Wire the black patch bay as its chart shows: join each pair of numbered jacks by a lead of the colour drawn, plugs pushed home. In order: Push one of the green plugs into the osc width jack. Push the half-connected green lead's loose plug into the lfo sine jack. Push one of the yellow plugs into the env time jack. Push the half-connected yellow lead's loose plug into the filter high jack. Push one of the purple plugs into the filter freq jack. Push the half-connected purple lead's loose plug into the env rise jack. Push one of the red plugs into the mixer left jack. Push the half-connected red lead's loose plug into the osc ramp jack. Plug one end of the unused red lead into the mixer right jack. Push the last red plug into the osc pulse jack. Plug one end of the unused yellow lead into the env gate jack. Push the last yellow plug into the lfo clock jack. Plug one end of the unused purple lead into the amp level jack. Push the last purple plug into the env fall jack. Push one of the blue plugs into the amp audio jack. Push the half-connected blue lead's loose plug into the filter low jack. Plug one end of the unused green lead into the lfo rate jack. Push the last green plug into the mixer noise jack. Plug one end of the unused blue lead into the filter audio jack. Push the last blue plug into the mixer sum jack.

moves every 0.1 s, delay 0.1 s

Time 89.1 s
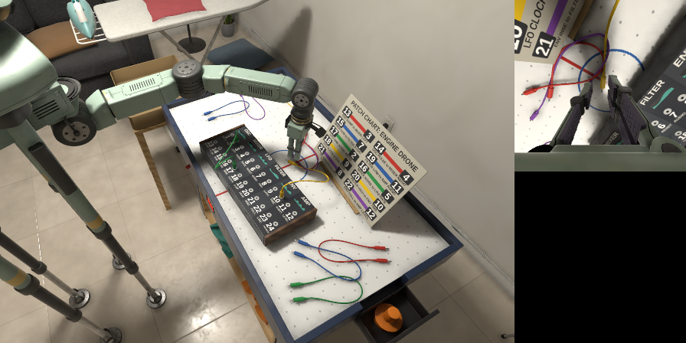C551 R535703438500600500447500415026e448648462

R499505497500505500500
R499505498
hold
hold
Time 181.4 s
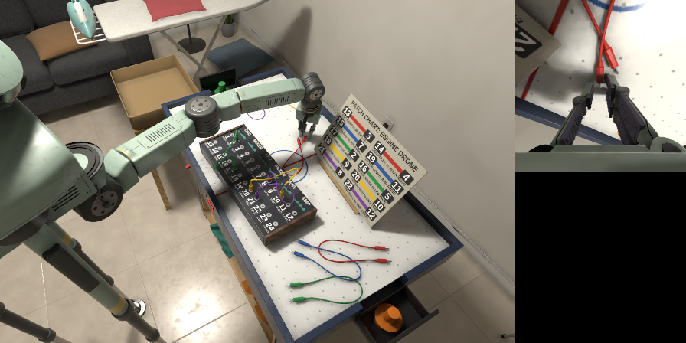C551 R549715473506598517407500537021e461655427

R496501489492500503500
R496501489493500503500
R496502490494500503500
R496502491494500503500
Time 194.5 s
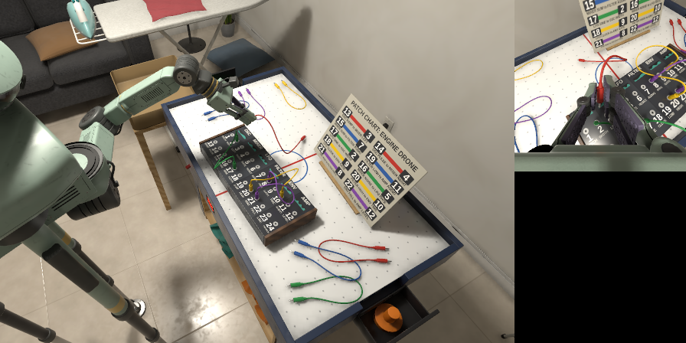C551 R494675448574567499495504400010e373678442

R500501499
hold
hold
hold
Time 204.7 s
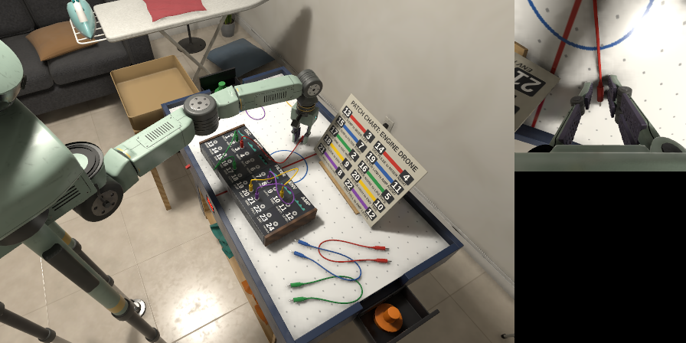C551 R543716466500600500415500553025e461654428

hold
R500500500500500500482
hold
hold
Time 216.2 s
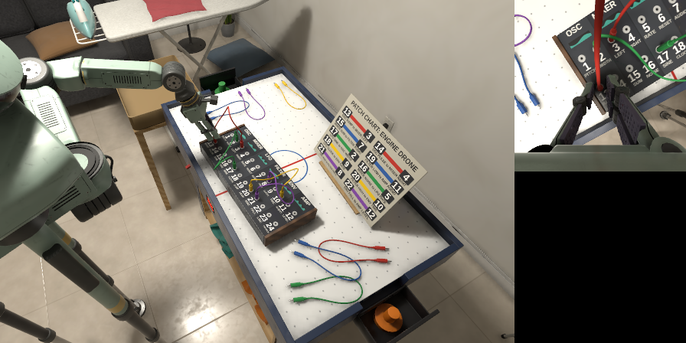C551 R462694453537593500498500400021e352627430

R496449500500500503500e502493498
R498444501499500504500e508497504
R500439500499500505500e514495507
R501439500500500505500e518494509
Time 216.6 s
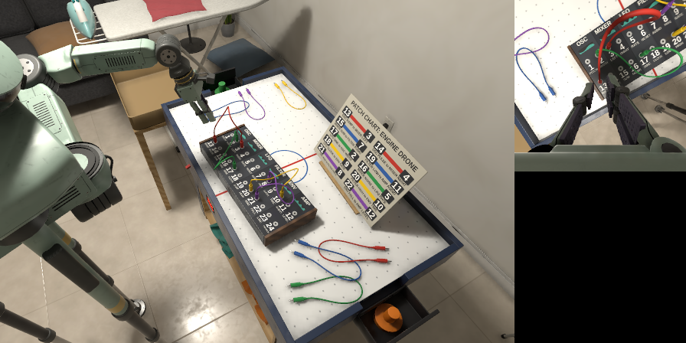C551 R460672453533594499498500400021e353624429

R502445500500500504500e519491508
R502453500500500504500e519494509
R501468500e515496507
R501479500500500502500
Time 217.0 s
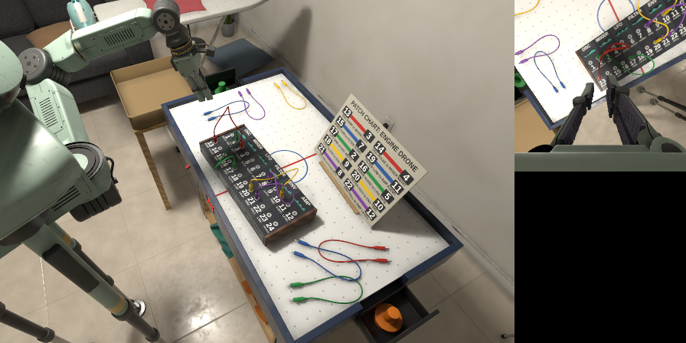C551 R461651453528596500498500400021e360622432

R500490501
R501497500
hold
hold
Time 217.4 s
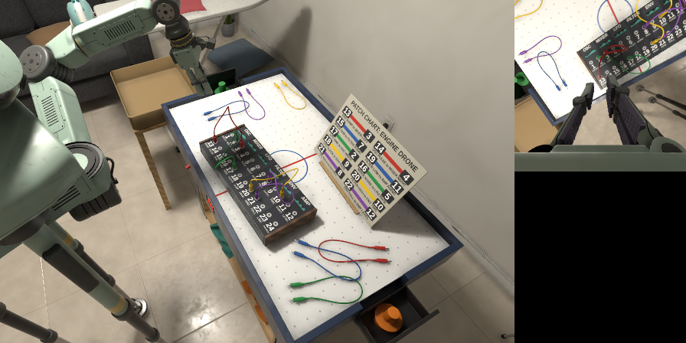C551 R461647453526596499498500400021e362620433

hold
B502496500
B504488500
B508479500
B510471500
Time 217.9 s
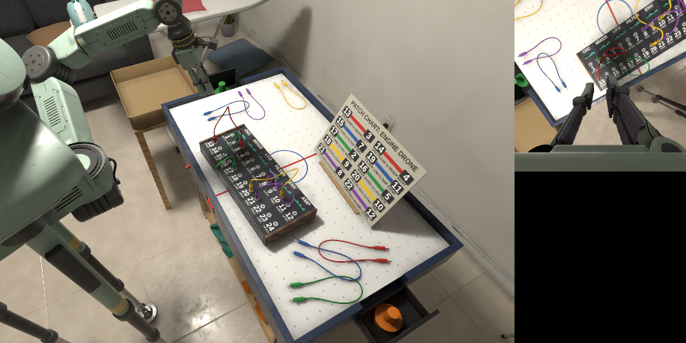C551 R462647452527596499498500400021e364620432

B513466500
B514462500
R500500500 B514460500
B513462500
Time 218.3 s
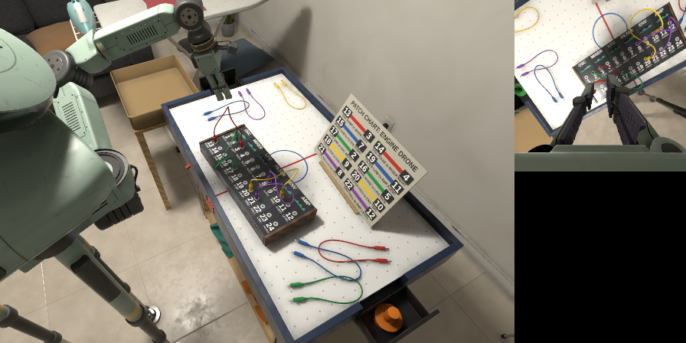C551 R478647446527596499498500400021e378620427

B512466500
B511471500
B508479499
B505487499
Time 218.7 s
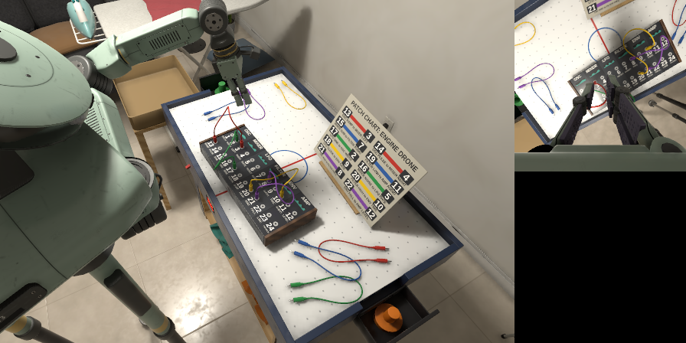C551 R492647441526596500498500400021e392620421

hold
hold
hold
hold
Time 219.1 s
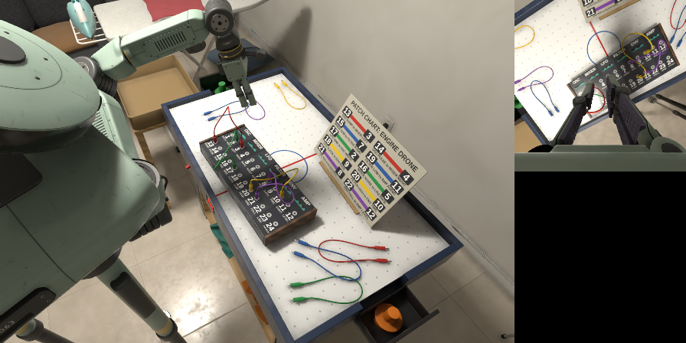C551 R494647440526596499498500400021e396620420

hold
R505501495501504500505
R512501488503510501500
R523502477505519502500
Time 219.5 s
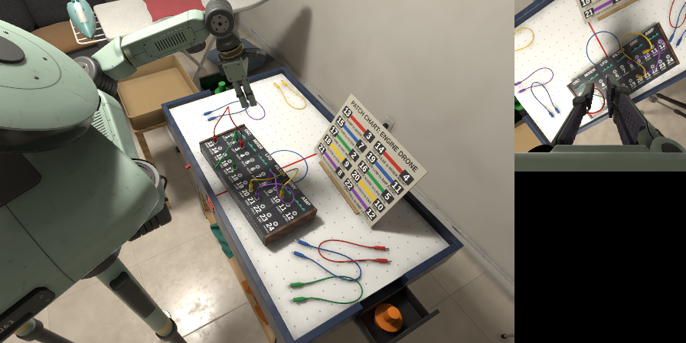C551 R495647440526596499496500400021e396620421

R532503467507528502500
R540504459509535503500
R547504452510541503500
R551505448510545503500
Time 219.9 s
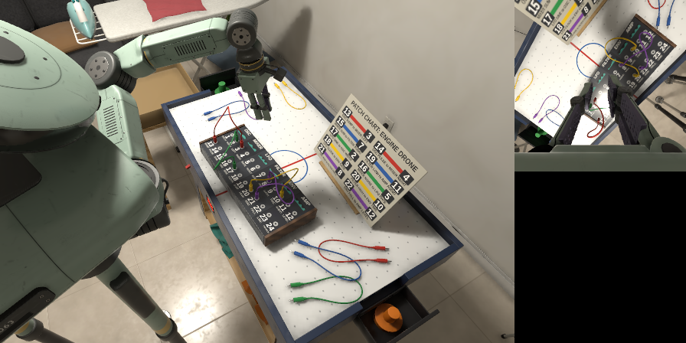C551 R510649425522598500454510412026e407619425

R550505450509544503500
R549505450508544503500
R550505448508545503500
R550505449507545503500
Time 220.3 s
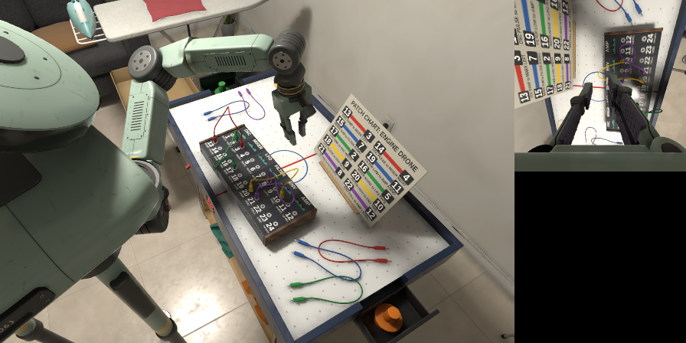C551 R531651404517599500410515459026e434618429

R549505451506545503500
R550505450506546503500
R550505450506546503500
R550505450505546503500
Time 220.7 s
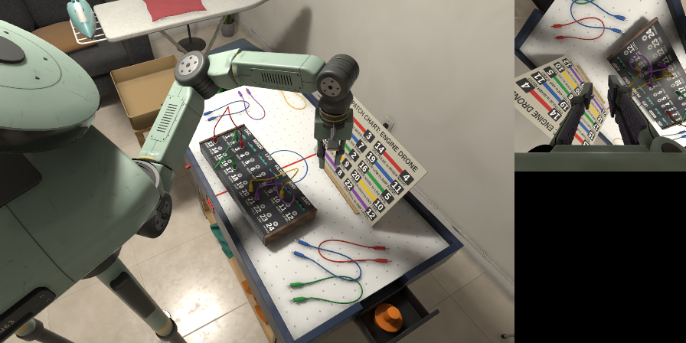C551 R551653383511599500403511524026e464618424

R550505451504545503500
R550505453503544503500
R550505452503545502500
R548509455502544502500
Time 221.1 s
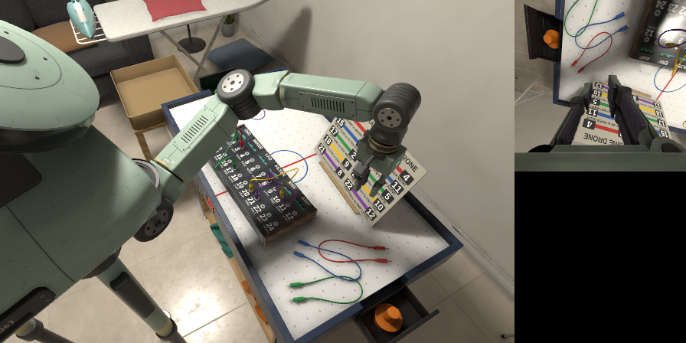C551 R572655363505600500438503578026e491621409

R543515460502540502500
R535527469501533502500
R524540479500525501500
R514554490500518500500
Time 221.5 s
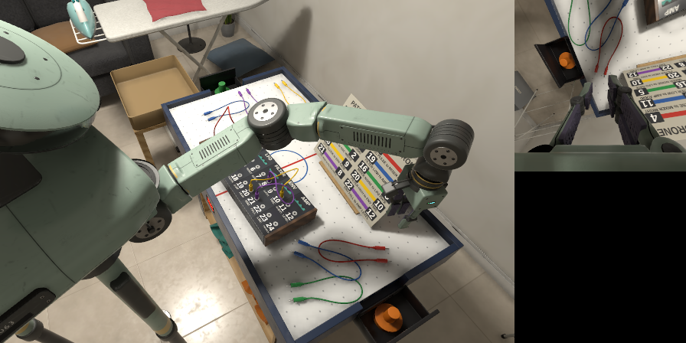C551 R588663347500600500486500599026e510626388

R506564498500512500500
R502566502500508500500
R500564502500506500500
R500552500499504500500
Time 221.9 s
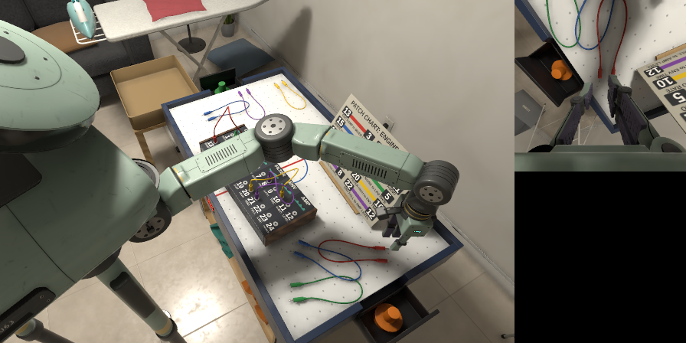C551 R591689346500600500504500600026e513638389

R500541500499502500500
R500527501500501499500
R500516500
R500506500500500500500
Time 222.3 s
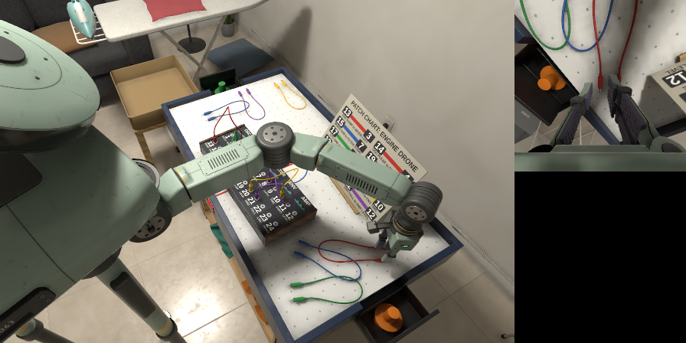C551 R591704346500600500507500600026e513647392

R500502500
hold
hold
R500506501
R500514501
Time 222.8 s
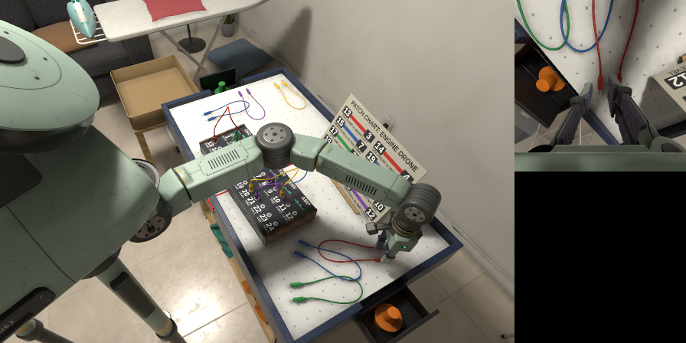C551 R591705346500600500507500600026e513648392

R499521500
R499523500
R499519500
R500513500
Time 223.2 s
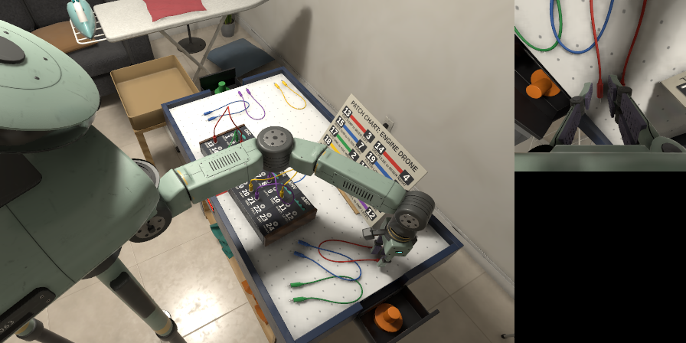C551 R590713346500600500507500600026e513652392

R500507500
hold
hold
R500499500500500499482
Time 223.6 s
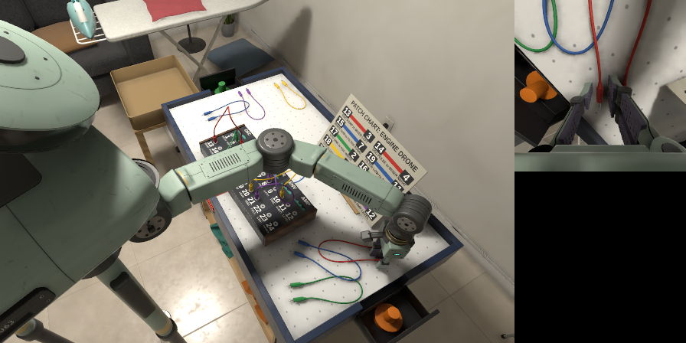C551 R590716346500600500507500600026e513653392

hold
hold
hold
hold
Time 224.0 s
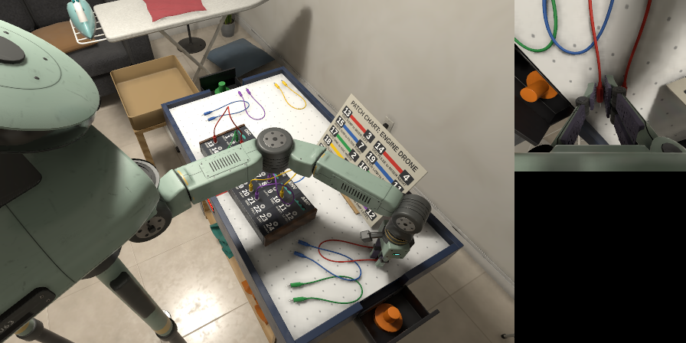C551 R590716346501600500507500600011e513653393

hold
hold
R500500500500500500496
R500500500500500500504
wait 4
R500493500
R500483500
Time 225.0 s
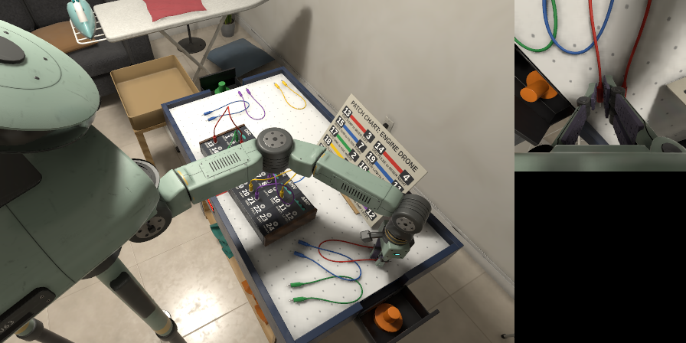C551 R590716346501600500507500600011e513653393

R499469500500498499500
R497458501500496499500
R493445501499492498500
R488437502498488497500
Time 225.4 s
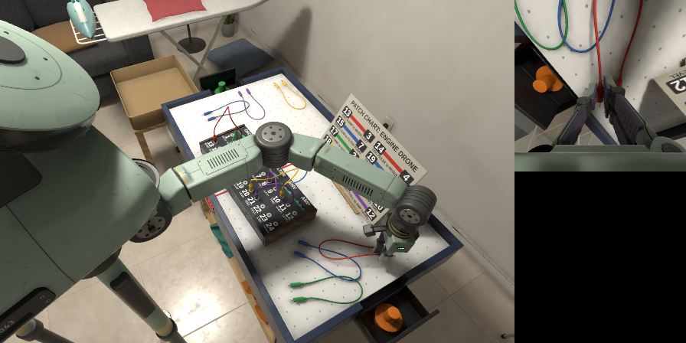C551 R590704346502600500504500600011e512647394

R483431503496483495500
R479432505495479494500
R476432506494477493500
R474432506493475493500
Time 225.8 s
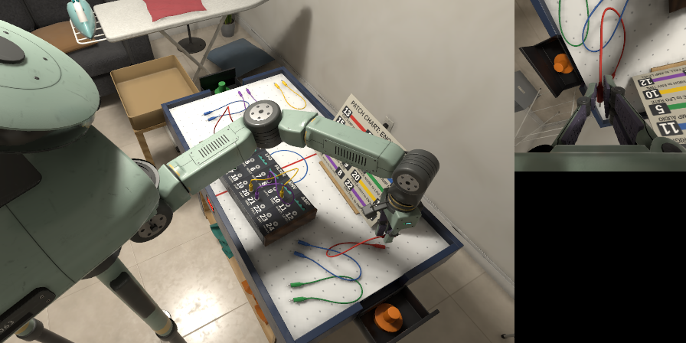C551 R585681347508600497486504599011e505634400

R474434505492475494500
R474432505492475494500
R474431506491475494500
R475433506490476494500
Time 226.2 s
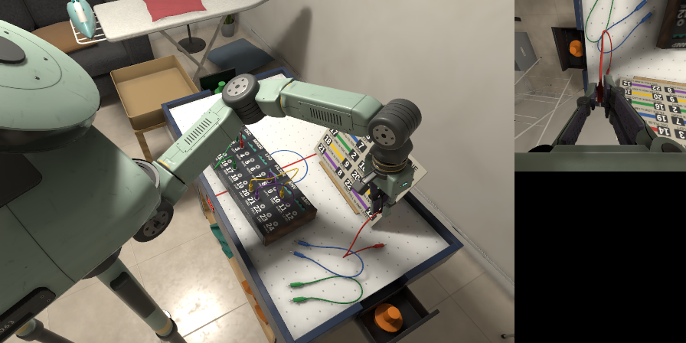C551 R573649349522597492450518585011e493621407

R475433507489476495500
R476436508489477496500e481482503
R481445515489477497500e488493504
R488455525489477498500e486495506
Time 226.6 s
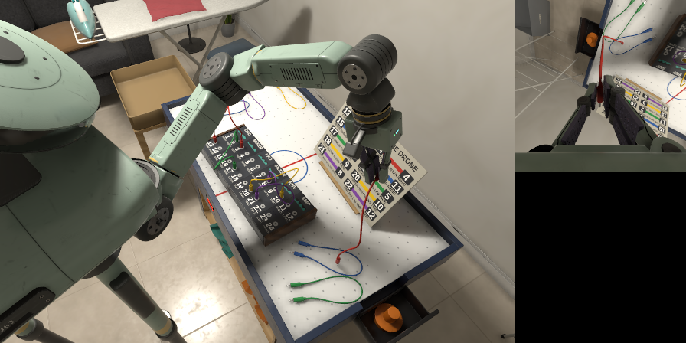C551 R563625352532594488429532563011e482610410

R493469538489478499500
R496480549490478501500
R495491560490477503500
R492497567490477504500
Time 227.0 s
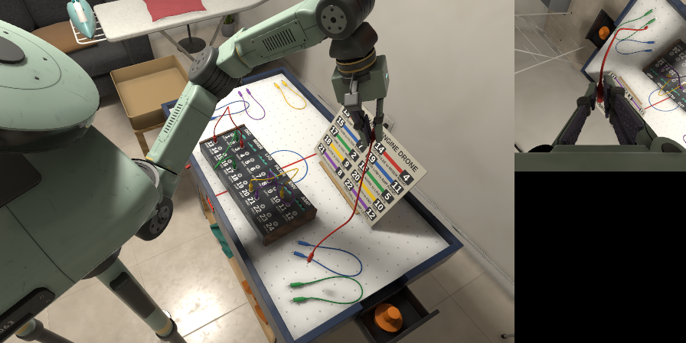C551 R558607366539591485414542527011e475608413

R485499569490477503500
R478500567490477503500
R474500565491477504500e464503515
R471500567491477505500e465500511
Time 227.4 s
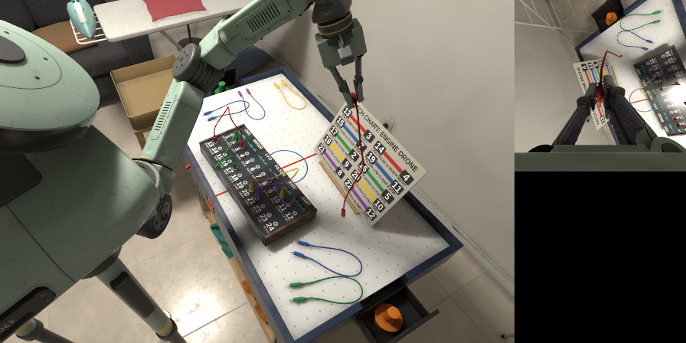C551 R552606394540590484408539491011e463611421

R471500566491477504500
R470500567490477504500
R471502564490478504500
R473505562491478504500
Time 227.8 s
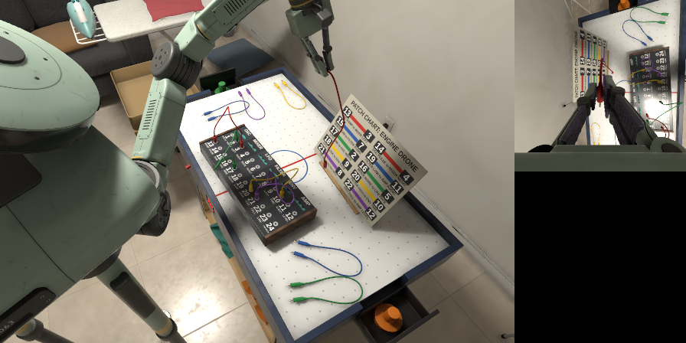C551 R540606422540590485415530456011e449612425

R475514559491477504500
R477524552491478504500
R480537546491479504500
R483544539492480504500
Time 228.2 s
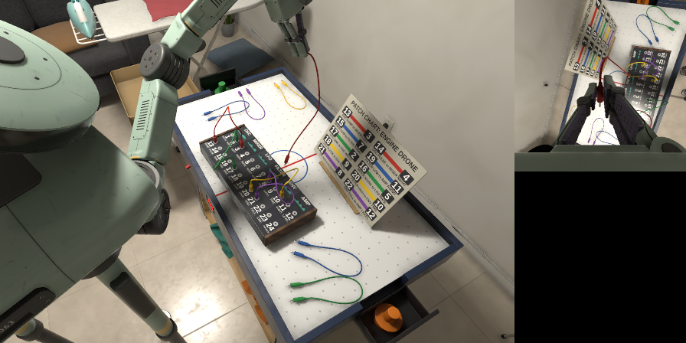C551 R529611446540590484433518428011e442615428

R488542529494484503500
R491535522495487502500
R494522514496491502500
R496512509498495501500
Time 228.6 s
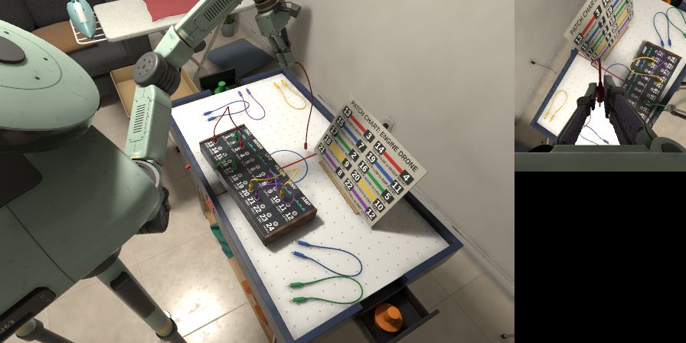C551 R523628459540590485451507413011e434624432

R498504504
R499501502500499500500
hold
hold
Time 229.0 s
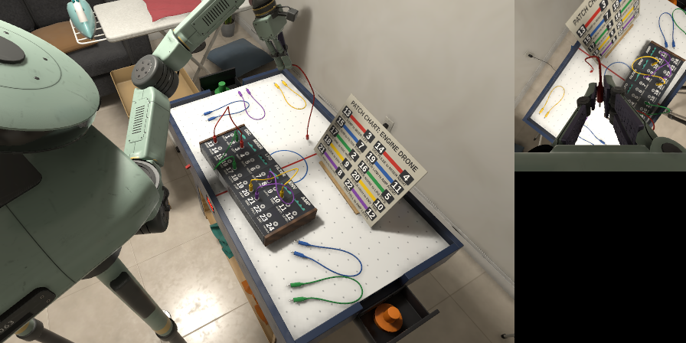C551 R522631462540591485456505410011e433626432

hold
hold
R500500499
hold
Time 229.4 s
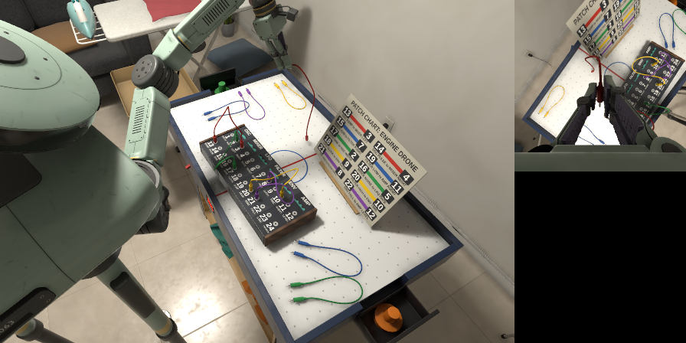C551 R522631462540591485456505410011e433626432

hold
hold
hold
hold
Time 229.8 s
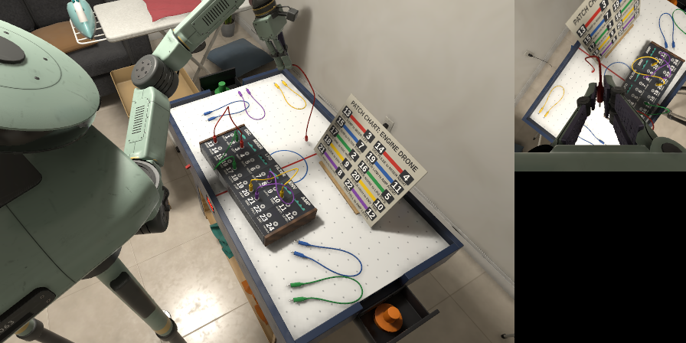C551 R522631462540591485456505410011e433626432

hold
R499497501
R499495502
R499494502
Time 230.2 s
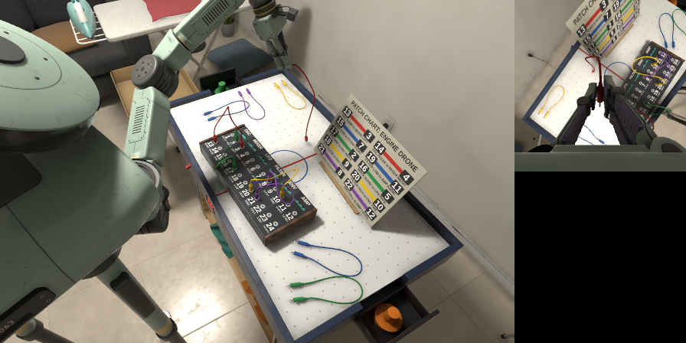C551 R522631462540591485456505410011e433626432

R499495502
R498494503
R498494503
R499494502
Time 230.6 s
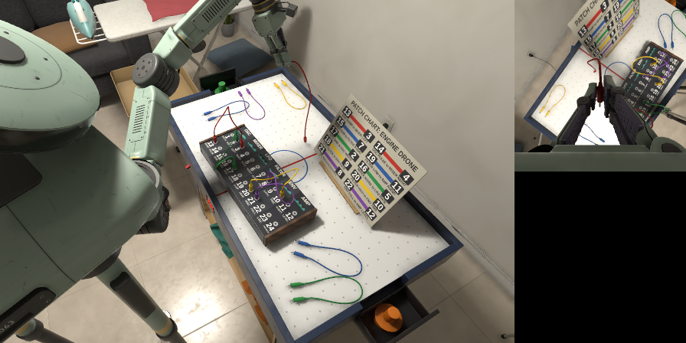C551 R521629463540591485456505410011e434624432

R499495502
R499495502
R499495503
R499494503
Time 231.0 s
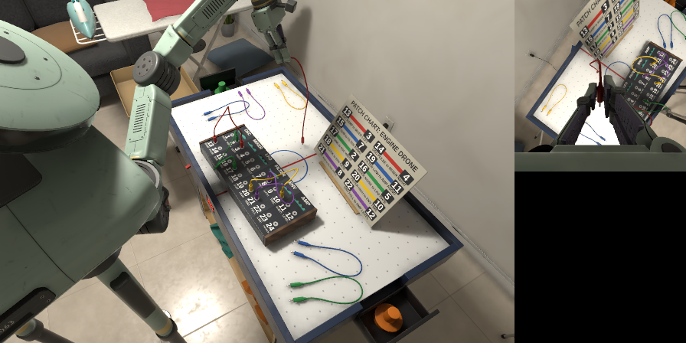C551 R520626464540591485456505410011e435623431

R499495503
R499501502
R499509502
R499520501
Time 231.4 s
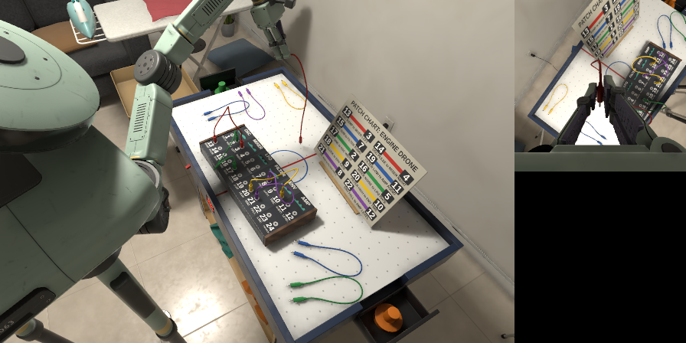C551 R520625465540591485456505410011e436622431

R498529499499499499500
R493540494498499498500
R488546488497498496500
R480549479496498493500
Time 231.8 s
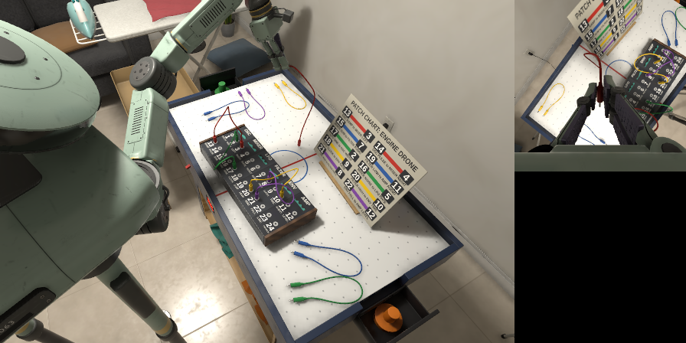C551 R519636464541590485457504410011e429630433

R474549471495498490500
R468547465493499488500
R465547461492499487500
R467551463491499486500
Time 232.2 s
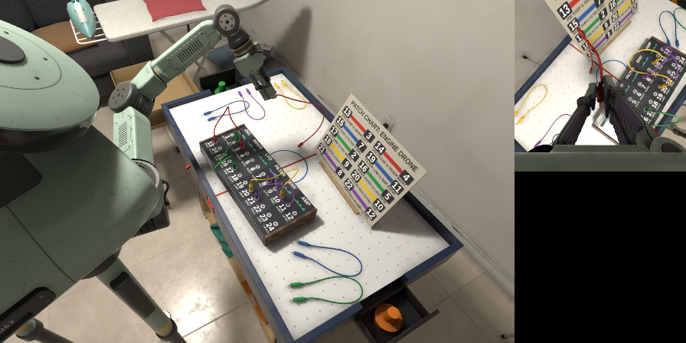C551 R509656453553583481460505408011e406652433

R474550468491499486500
R486533481494499491500
R495512493498500497500
hold
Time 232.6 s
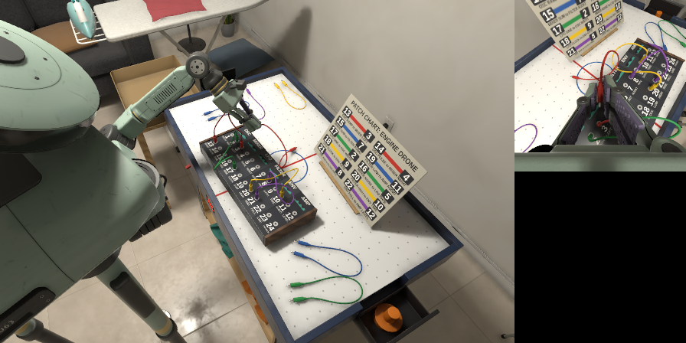C551 R499675440568569475463502407011e389680421

hold
hold
hold
hold
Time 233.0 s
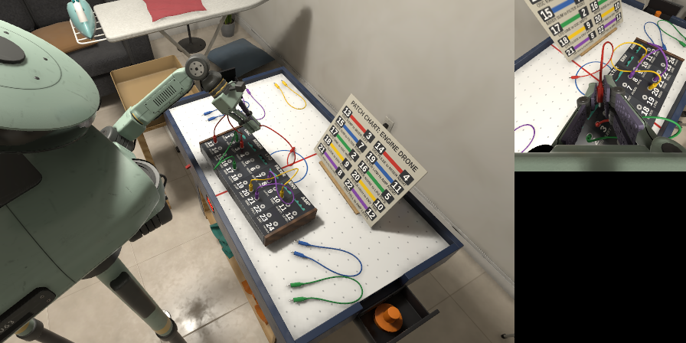C551 R499675440567570475463502407011e389680421

Re496496499
Re490482499
Re483471497
Re482465496
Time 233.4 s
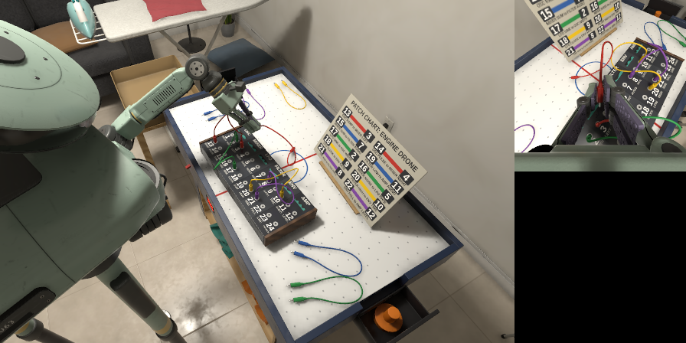C551 R499675440567570475463502407011e387677420

Re483463495
Re486462495
hold
hold
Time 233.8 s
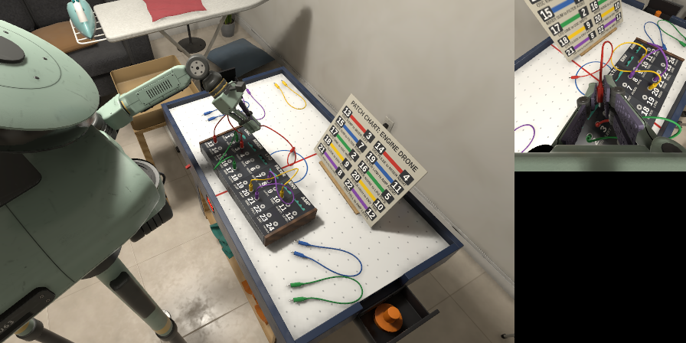C551 R499675440567570475463502407011e380662419

hold
hold
R497522495497499495500e485499488
R496543490494499490500e477521479
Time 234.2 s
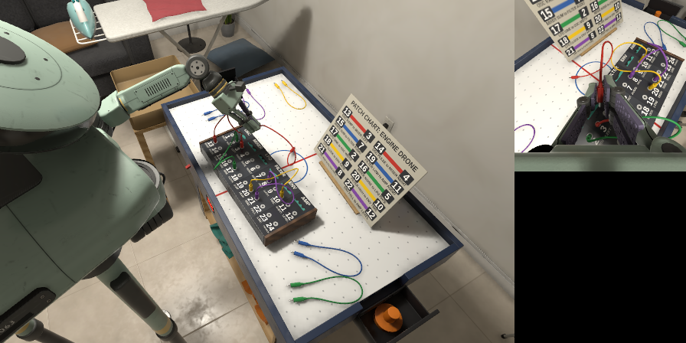C551 R499675440567570475463502407011e380660418

R496549491494498489500e483541479
R501540495496499492500e495542487
R502526498498500496500e499524493
R501516499499500499500
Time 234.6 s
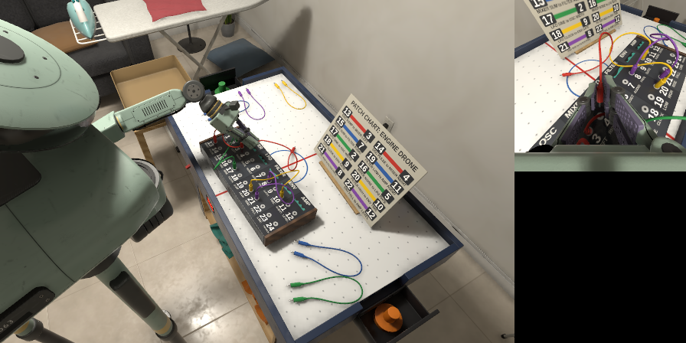C551 R498692437576558471464500407011e374672411

hold
hold
R500500500
hold
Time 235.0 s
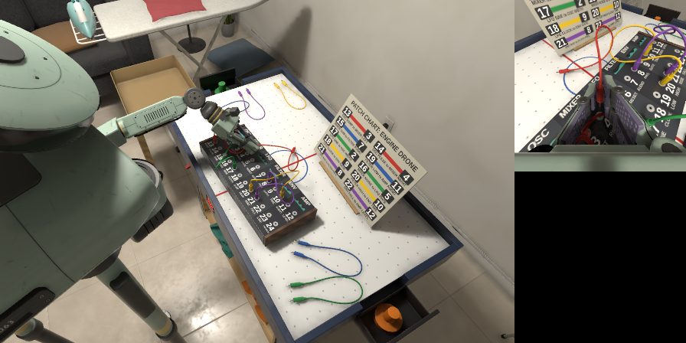C551 R498696437577557471464500407011e374675410

hold
Re498485502
Re494470502
Re495461503
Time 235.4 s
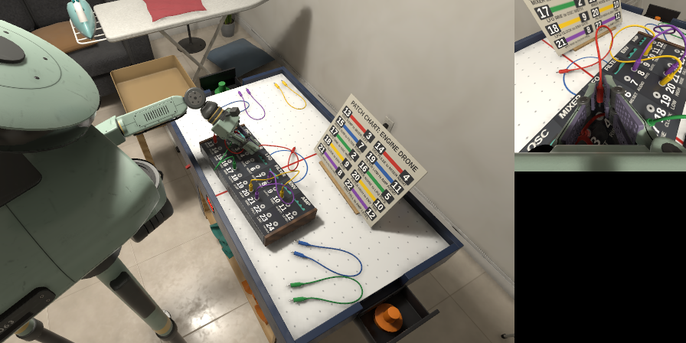C551 R498696437577557471464500407011e373673410

Re498462503
Re500462503
hold
Re502468501
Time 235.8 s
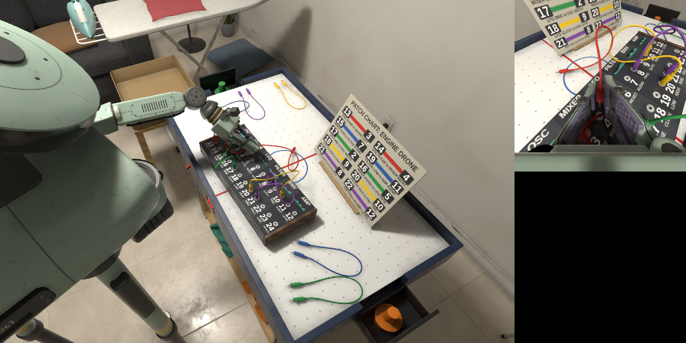C551 R498696437576558471464500407011e372657412

Re503472501
hold
hold
hold
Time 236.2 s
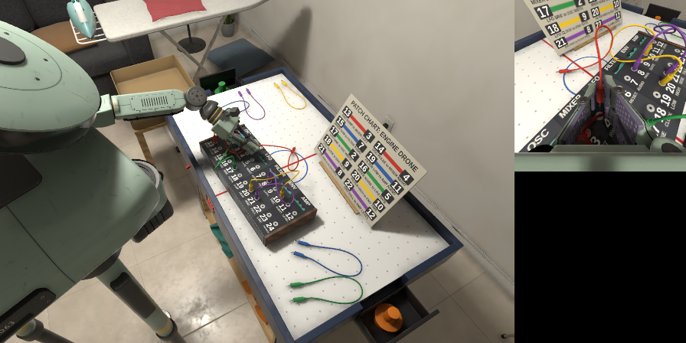C551 R498696437576557471464500407011e373647412

hold
R500504501
R497507502501500501500
R489507504502500506500
R479503508504500511500
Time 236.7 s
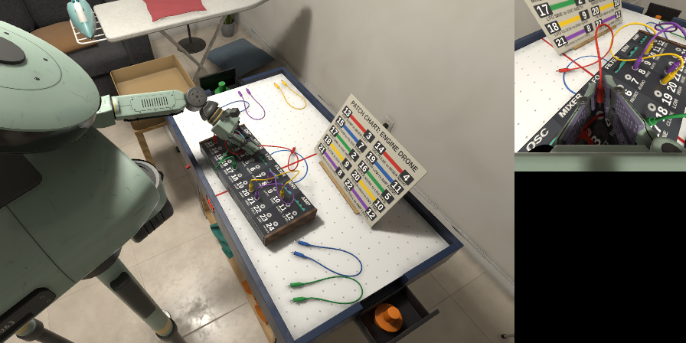C551 R498697437576558471464500407011e373648412

R474501510505500513500
R475501510505500511500
R483501507503500508500
R495500503501500502500
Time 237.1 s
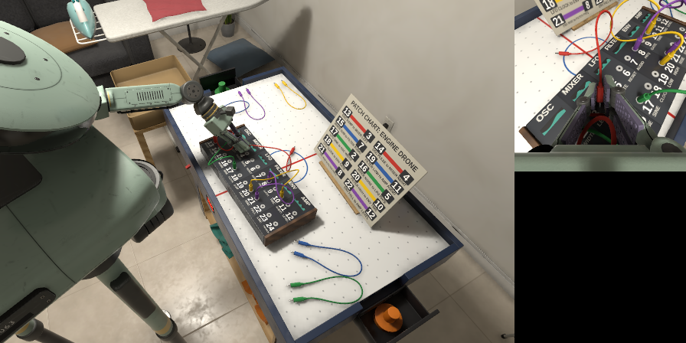C551 R490698440567569474464500407011e372638409

R510498497498500496500
R521495492496500491500
R527494489495500487500
R526494490495500486500
